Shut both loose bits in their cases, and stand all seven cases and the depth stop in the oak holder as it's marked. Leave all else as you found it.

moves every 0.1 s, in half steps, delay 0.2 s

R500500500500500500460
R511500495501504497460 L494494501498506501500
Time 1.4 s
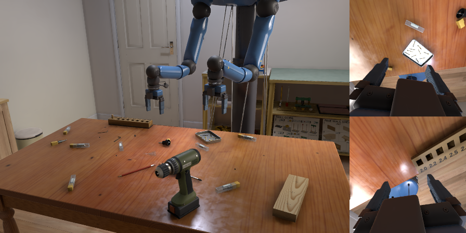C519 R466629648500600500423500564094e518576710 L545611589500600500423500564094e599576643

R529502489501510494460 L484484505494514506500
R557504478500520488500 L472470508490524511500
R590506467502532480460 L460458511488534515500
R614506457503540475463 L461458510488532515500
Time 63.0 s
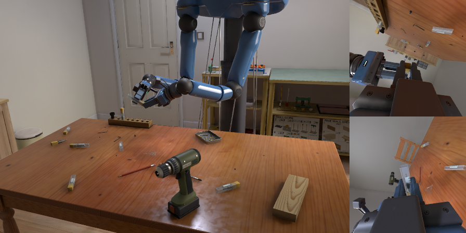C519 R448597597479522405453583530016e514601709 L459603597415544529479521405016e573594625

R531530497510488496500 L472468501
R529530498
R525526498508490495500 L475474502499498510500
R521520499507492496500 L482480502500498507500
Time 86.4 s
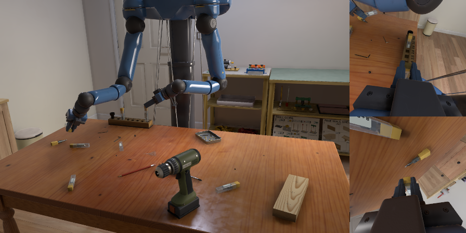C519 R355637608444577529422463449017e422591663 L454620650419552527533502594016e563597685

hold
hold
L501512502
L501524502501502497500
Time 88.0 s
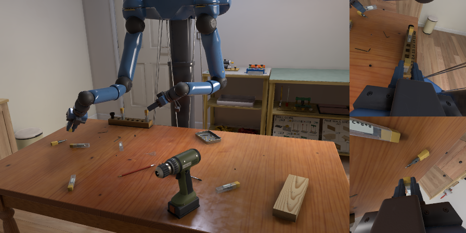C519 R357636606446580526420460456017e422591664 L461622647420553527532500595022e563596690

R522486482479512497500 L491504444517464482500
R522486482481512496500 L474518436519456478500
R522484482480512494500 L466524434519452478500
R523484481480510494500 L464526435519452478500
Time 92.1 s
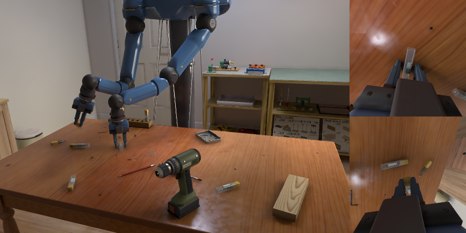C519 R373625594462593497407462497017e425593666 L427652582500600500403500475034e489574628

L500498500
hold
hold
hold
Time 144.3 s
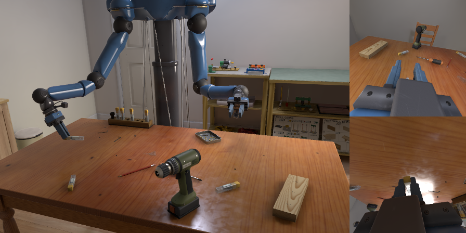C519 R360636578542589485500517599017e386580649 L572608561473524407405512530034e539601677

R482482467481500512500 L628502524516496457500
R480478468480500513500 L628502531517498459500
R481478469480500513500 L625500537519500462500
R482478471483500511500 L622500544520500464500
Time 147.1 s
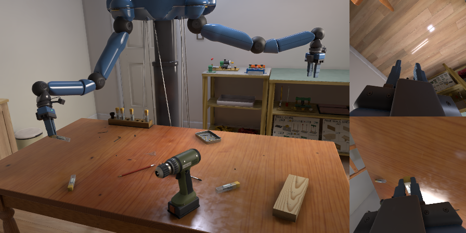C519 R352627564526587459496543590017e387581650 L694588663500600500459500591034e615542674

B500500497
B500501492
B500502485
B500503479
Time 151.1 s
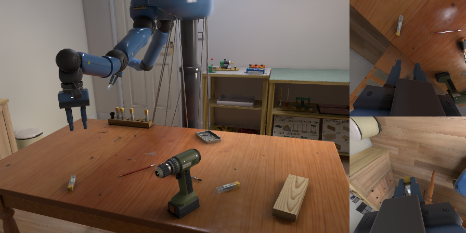C519 R367627837455587481589544490017e446582788 L410588483500600500597500526034e433542559

B500502483
B500501489
B500501495
hold
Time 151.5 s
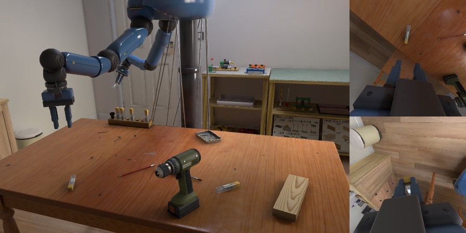C519 R375627843454587483588544485017e452582789 L398588487500600500598500520034e426542561

hold
hold
hold
hold
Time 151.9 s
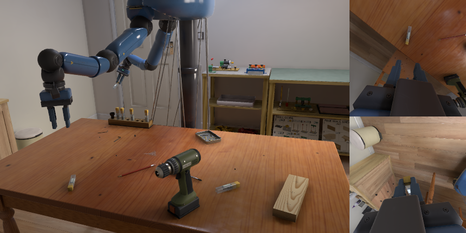C519 R376627842454587483588544484017e452582789 L398588487500600500598500520034e426542561

R500504500 L500504500
R500512500e500514500 L500514500e500514500
R500524500e500528500 L500524500e500528500
R500534500e500538500 L500534500e500536500
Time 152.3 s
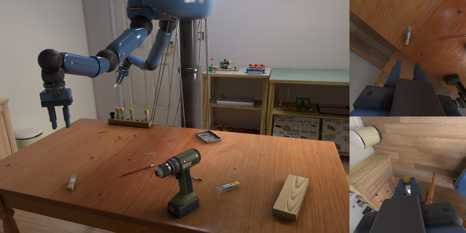C519 R376629843454587483588544484017e452583789 L398590487500600500598500520034e426543561

R500542500e500540500 L500540500e500540500
R500550500e500542500 L500550500e501544502
R500548500e500542500 L500550500e500544500
R500544500e500542500 L500546500e500544500
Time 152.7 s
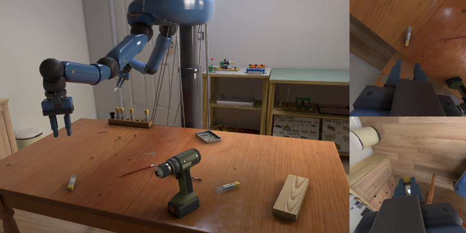C519 R376638842454587483589544484017e452591789 L398599487500600500598500520034e426552561

R502542499e500542500 L502542499e500542500
R502538499e500540500 L502538499e500540500
R501538502e500540500 L500538500e500540500
R501540502e500540500 L500540500e500542500
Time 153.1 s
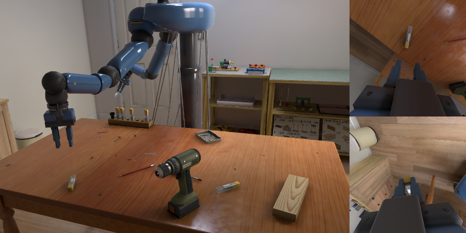C519 R376648842454587483588544484017e452601789 L398609487500600500598500520034e426561561

R500538500e500540500 L500540500e500542500
R500538500e500540500 L500538500e500540500
R500540500e500540500 L500540500e500540500
R500540500e500540500 L500540500e500540500
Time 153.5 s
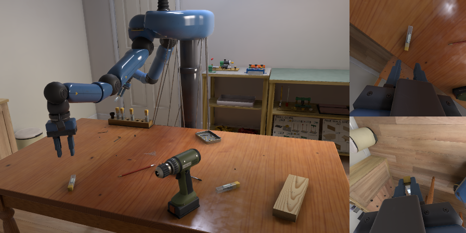C519 R376657843454587483588544484017e452609789 L398618487500600500598500520034e426570561

R500538500e500540500 L500540500e500540500
R500536500e500540500 L500538500e500540500
R500540500e500540500 L500540500e500542500
R500542500e500542500 L502540499e500542500
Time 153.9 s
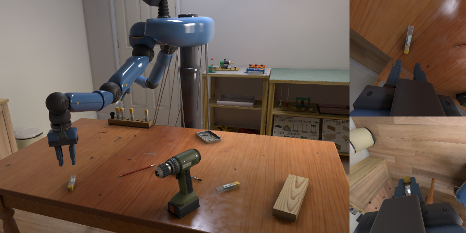C519 R376666843454587483588544484017e452618789 L398627487500600500598500520034e426579561

R500542500e500542500 L502540499e500542500
R500536500e500542500 L500536500e500542500
R502528499e500542500 L500528500e500540500
R500516500e500528500 L500518500e500526500
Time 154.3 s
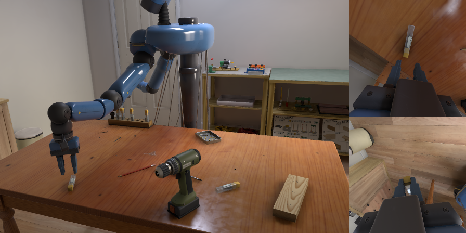C519 R375675842454587483588544484017e452628789 L398636487500600500598500520034e426588561

R500506500
hold
hold
hold
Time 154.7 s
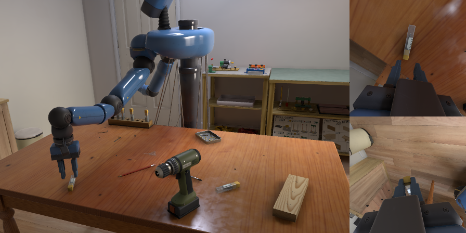C519 R375677842454587483588544484017e452631789 L398638487500600500598500520034e426591561

hold
L497512502
L496524505
L493536507500502500500
L492542505
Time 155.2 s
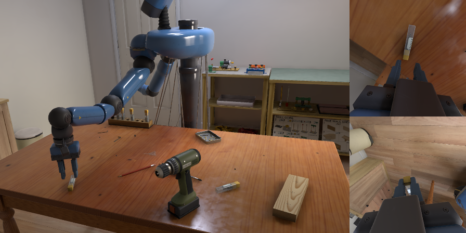C519 R376677842454587483588544484017e452631789 L397640487500600500598500520034e426593562

L493542504
L497536499
L500530500
L500524500
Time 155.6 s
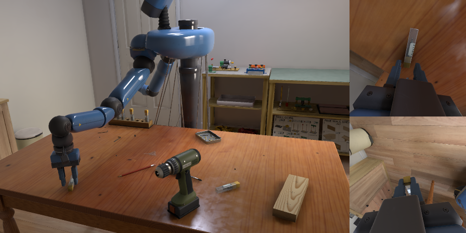C519 R375677842454587483588544484017e452631789 L396648488500600500598500519034e425595563

L500514500
hold
hold
L500500500500500500479
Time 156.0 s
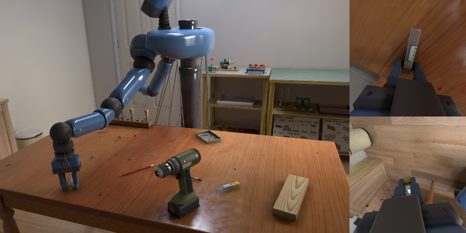C519 R376677842454587483588544484017e452631789 L396653488500600500598500519034e425595563

hold
hold
hold
hold
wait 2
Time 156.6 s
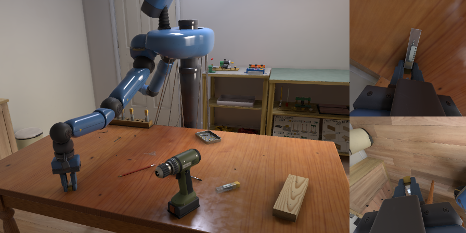C519 R376677842454587483588544484017e452631789 L396653488500600500598500519017e425595563

hold
R499496487502498503500 L500484500
R494492468505494508500 L500466500
R489486441510488515500 L500448500499502503500
R485478415514484522500 L497434499497504507500
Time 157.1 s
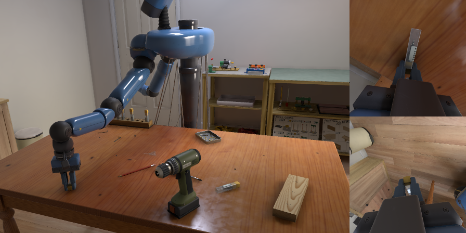C519 R375676839452586484587547487017e453634786 L396649488500600500598500519017e425595563

R482476400516480525500 L491414501491508515500
R479474395516480525500 L484396501484512527500
R480472392516478525500 L478382502480518536500
R480472390515478528500 L475374502477522543500
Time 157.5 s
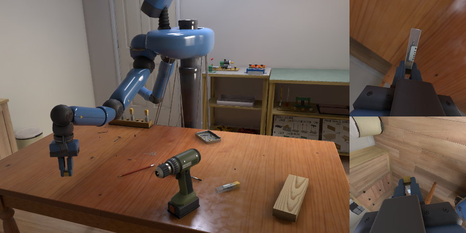C519 R371671818439578486578562505017e461644771 L394631488488599492598513513017e427599564

R481474398514480526500 L473368503475522546500
R485476412514484522500 L473366503475522546500
R490482438510488515500 L474376504477522543500
R494490464505492511500 L479392504480518536500
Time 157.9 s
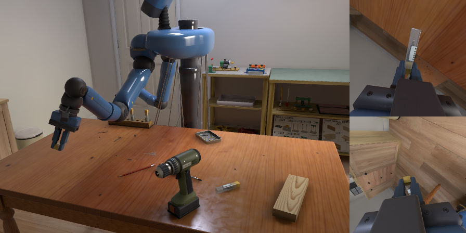C519 R368665796427567485563574524017e470649757 L388602489455587479589544491017e433600563

R497496483 L483420503484512527500
L489450502490508518500
L496476500496504509500
L499492498499502503500
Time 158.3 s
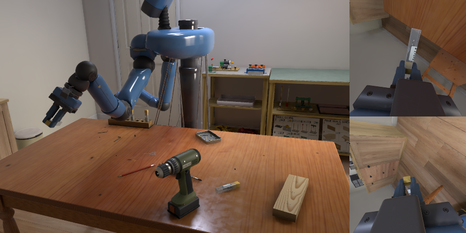C519 R367664791425564484559576527017e473650755 L384584490436572474577560476017e436597561

hold
hold
hold
B496499504
B489496512
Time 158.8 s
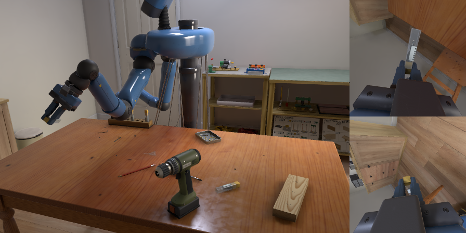C519 R367664791425564484559576527017e473650755 L384583490435571475576560475017e436597560

B480493521
B470490531
B462487539
B455484547
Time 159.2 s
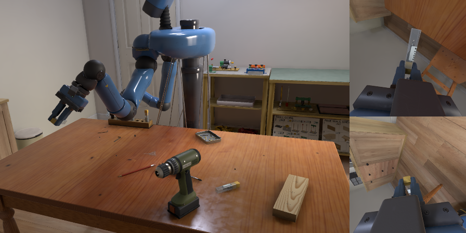C519 R368664786426564481558576530017e477650754 L399584485436572472577560479017e452597558

B450481554
B445479559
L502496503 B441478563
B439477566
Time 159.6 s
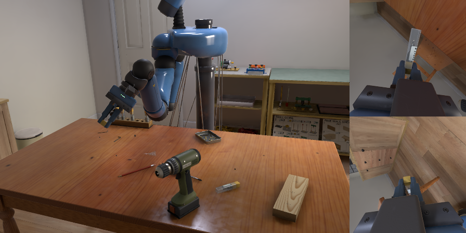C519 R377664768430564470552576539017e490650753 L453584475441572462579560491017e497597555

B438476568
B437475568
B438476566
B442478563
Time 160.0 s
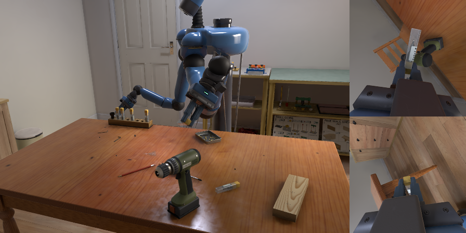C519 R392664746437564456543576548017e505650755 L526584475450572451579560507017e554597563

B446480559
B451481554
B457484547
B464487539
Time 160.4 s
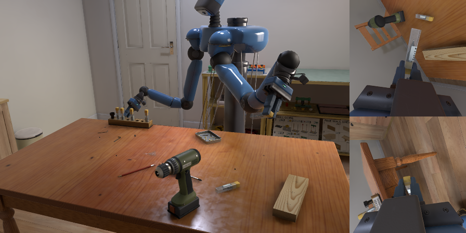C519 R410664730446564445533576556017e519650760 L593583490460571443576561522017e601597579

B471491530
B480494521
B489497512
hold
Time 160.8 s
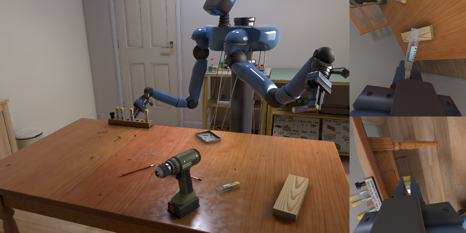C519 R422664722453564439527576559017e526650763 L630583504467571438573561530017e625597592

hold
hold
hold
hold
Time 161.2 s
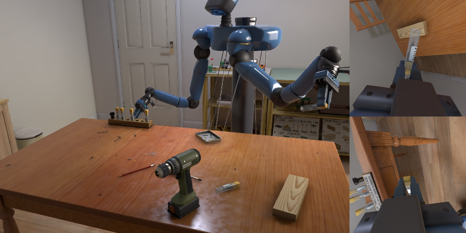C519 R422664720454564439526576559017e526650763 L634583505468572438573560531017e626597592

hold
hold
hold
R504488491502494503500
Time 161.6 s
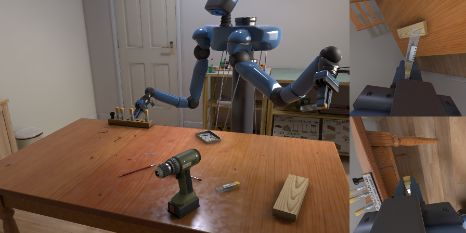C519 R423664720454564438526576559017e526650763 L634583505468571438573560531017e627597593

R508470479505488508500
R516446457511478517500
R522428437516466525500
R527418422519458531500
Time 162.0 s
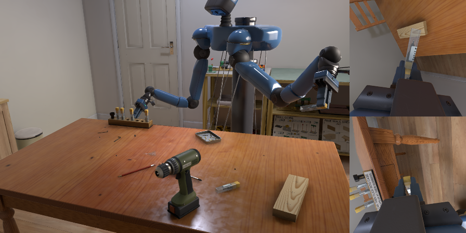C519 R424660717455564438519575563017e525649762 L634583505468571438573560531017e627597593

R530418413521454534500
R534420408522450536500
R537424404523448537500
R535430402524448539500
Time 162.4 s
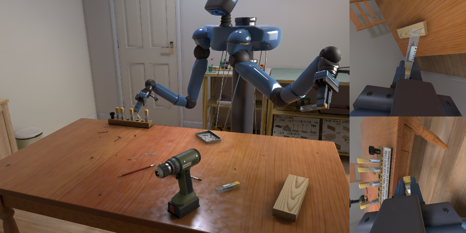C519 R430642699460563434479564574017e517647756 L634583505468571438573560532017e627597593

R538434398524446539500
R538440396525444541500
R538448396527442542500
R535462405524448539500
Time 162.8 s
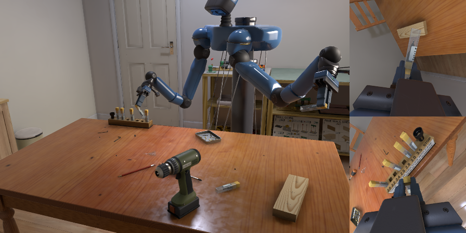C519 R439627677469565431434537565017e508642744 L634583505468572438573560532017e627597593

R532476419520456532500
R523488443515468524500
R512496466510480515500
R505498485504490507500
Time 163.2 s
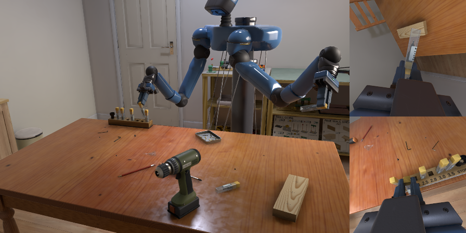C519 R446620657475570433408505539017e504636732 L634584505468572438573560532017e627597593

hold
hold
hold
R500500500
